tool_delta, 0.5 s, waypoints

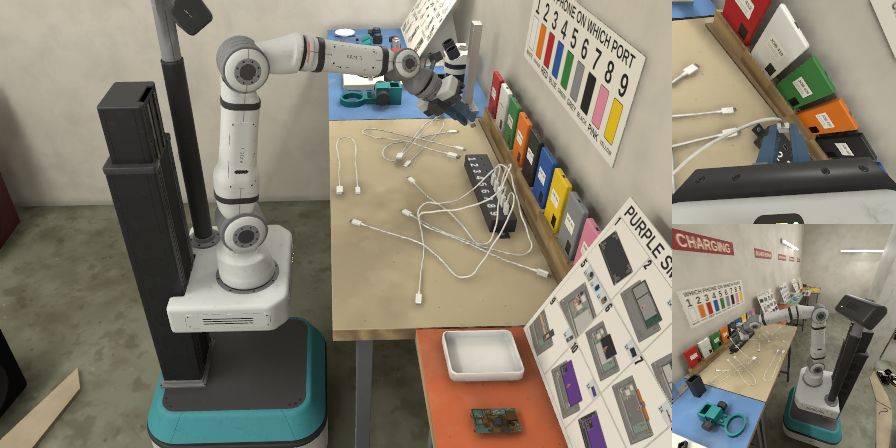R 316 643 1324, 77 64 6, 57 -64 -51, 15. Base. Camera 772, -1 59 81, 100 1 0

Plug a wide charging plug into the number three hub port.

R464522503501491567485 B500500500
